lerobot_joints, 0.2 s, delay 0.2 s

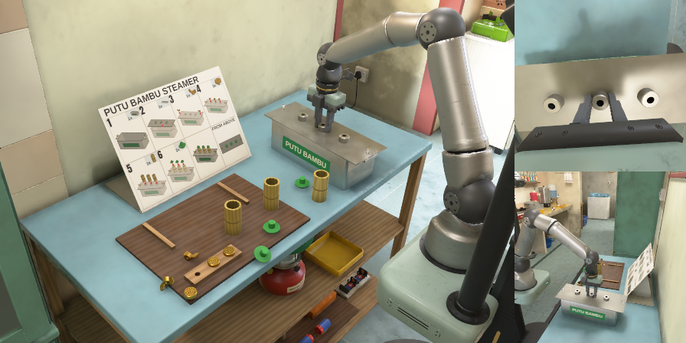R joints 24 27 15 97 -8 57 -93, 551 -114 128, 0 0 -100, -100 6 0, 31. Torso joints 422. Camera -256 1012 896, 57 -59 -57, -71 -70 2
{"j1.pos": 23.7, "j2.pos": 26.7, "j3.pos": 14.5, "j4.pos": 97.3, "j5.pos": -7.5, "j6.pos": 56.8, "j7.pos": -93.2, "grip.pos": 28, "t1.pos": 422.4}

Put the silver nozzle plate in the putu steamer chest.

{"j1.pos": 23.7, "j2.pos": 26.8, "j3.pos": 14.5, "j4.pos": 97.2, "j5.pos": -7.6, "j6.pos": 56.9, "j7.pos": -93.2, "grip.pos": 47, "t1.pos": 422.6}
